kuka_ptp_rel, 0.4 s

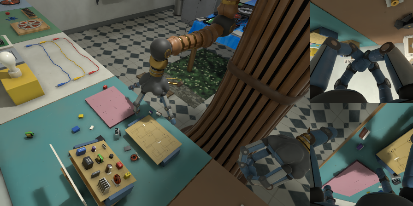R joints -5 -14 -4 108 -1 -88 -3, 437 -175 49, 13 2 -99, 97 20 13, 135, tips 0 -82 179, 143 0 160, 0 73 179, -146 0 158. L joints -33 -49 23 121 30 -27 -60, 393 275 134, 72 -26 -64, -18 82 -54, 0, tips 0 -2 136, 8 5 153, -1 -6 154, -5 7 154. Torso joints 614. Base. Camera 765 309 652, -42 -57 -70, -84 54 6

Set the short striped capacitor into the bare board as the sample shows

R: PTP_REL {A1 0.15, A2 0.10, A3 -0.02, A4 -0.30, A5 0.42, A6 -0.26, A7 0.42}
R: GRIP(103.8)
R: SET_thumb({thumb_x 0.0, thumb_y 11.1, thumb_z 0.0})
R: SET_middle({middle_x 0.0, middle_y -14.8, middle_z 0.1})
L: SET_thumb({thumb_x 0.0, thumb_y 0.1, thumb_z 0.0})
